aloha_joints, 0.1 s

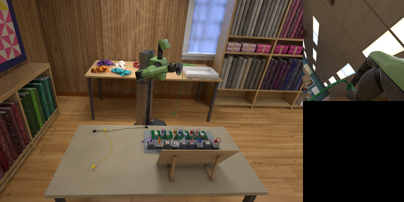R joints 22 96 116 -77 55, 465 -588 1335, 36 -89 -28, 44 -10 89, 2, tips 15 35 124, 16 59 125, 6 45 62, -10 43 56. Torso joints 624. Base. Camera 836 -1905 1801, -36 80 -47, 90 44 6
[0.380, 1.682, 2.021, -1.340, 0.954, 0.02, 0.015, 0.035, 0.124, 0.016, 0.059, 0.125, 0.006, 0.045, 0.062, -0.010, 0.043, 0.056, 0.624, 0.000, 0.000, 0.000]

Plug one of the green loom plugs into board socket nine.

[0.394, 1.684, 2.017, -1.327, 0.946, 0.00, 0.017, 0.048, 0.120, 0.018, 0.045, 0.120, 0.006, 0.045, 0.062, -0.010, 0.043, 0.056, 0.603, 0.000, 0.000, 0.000]
